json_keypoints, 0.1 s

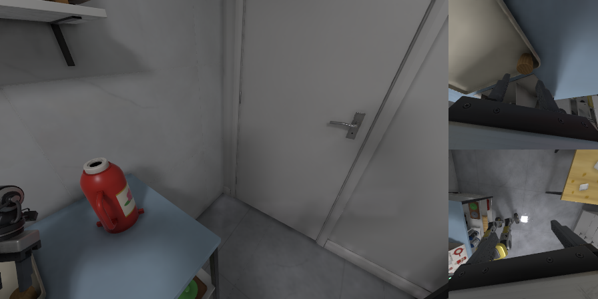R 345 -397 530, 0 0 -100, 0 -100 0, 110. L 155 558 85, -42 -17 -89, 38 -93 -1, 54. Base. Head 16 31. Camera 126 25 565, 82 24 -52, 28 -96 0
{"right": {"points": [344.9, -397.0, 649.6, 345.0, -331.9, 529.7, 345.0, -461.9, 529.5]}, "left": {"points": [205.0, 578.4, 191.9, 168.7, 524.1, 84.6, 140.5, 592.8, 85.1]}, "base": [0.0, 0.0, 0.000], "head": [0.284, 0.542]}

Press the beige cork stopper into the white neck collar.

{"right": {"points": [344.8, -397.1, 649.4, 344.9, -331.9, 529.5, 344.8, -461.9, 529.3]}, "left": {"points": [206.7, 579.3, 172.3, 167.7, 524.9, 66.1, 141.0, 594.2, 66.3]}}
